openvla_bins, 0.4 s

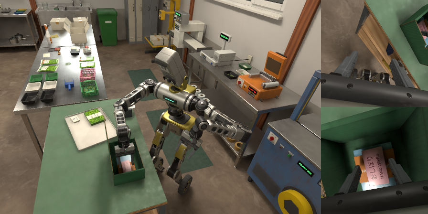R -202 339 1187, 6 96 28, -95 14 -29, 62. L 129 259 1132, -43 83 37, -81 -53 25, 72. Base. Camera 1880, 5 -81 -58

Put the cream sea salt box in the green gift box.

126 67 112 129 137 133 202 128 128 128 128 128 128 167 128 128 128
